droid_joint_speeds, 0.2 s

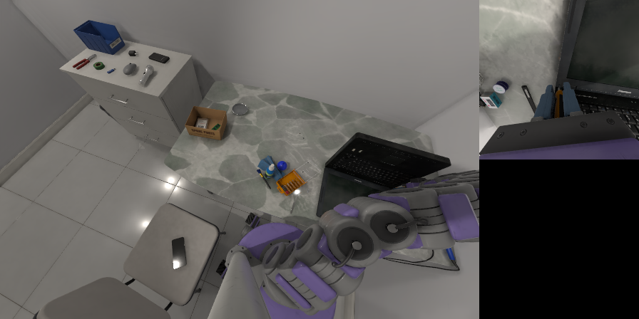R joints 9 21 20 12 -8 18 -74, 602 -348 58, 21 3 -98, -50 86 -8, 19. Torso joints 17. Base. Camera 26 173 796, 38 24 -89, 54 -84 0

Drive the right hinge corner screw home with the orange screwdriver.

[0.19, -0.01, -0.09, 0.04, 0.15, -0.04, -1.42, 1.00, 0.000, 0.000, 0.000, 0.00]
